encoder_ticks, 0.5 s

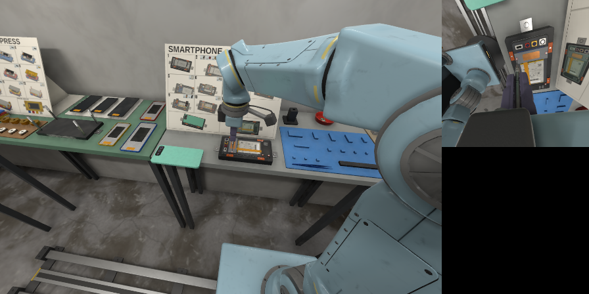R joints -19 4 15 104 -26 86 -80, 381 210 100, 0 0 -100, 100 -2 0, 7. Torso joints 257. Base. Head 8 46. Camera 20 196 426, 69 10 -72, 14 -99 0
1829,2088,2217,3230,1751,3029,1140,7,257,0,0,2048,2140,2571

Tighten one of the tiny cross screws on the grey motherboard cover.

1834,2091,2223,3237,1754,3019,1024,0,257,0,0,2048,2139,2571
